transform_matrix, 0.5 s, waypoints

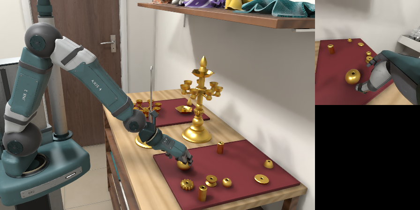R 385 419 75, -12 48 -87, 96 26 1, 43, tips 15 7 125, 15 86 126, 6 44 75. Base. Camera 901 -187 619, -67 63 -39, 68 73 3
matrix: -0.233 0.965 -0.123 0.385 0.834 0.263 0.484 0.419 0.499 0.011 -0.866 0.075; gripper: 0.043; thumb: 0.015 0.007 0.125; index: 0.015 0.086 0.126; middle: 0.006 0.044 0.075
base: 0.000 0.000 0.000

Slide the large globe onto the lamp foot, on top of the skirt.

matrix: -0.268 0.953 -0.144 0.376 0.824 0.304 0.478 0.448 0.499 0.010 -0.866 0.059; middle: 0.006 0.044 0.074
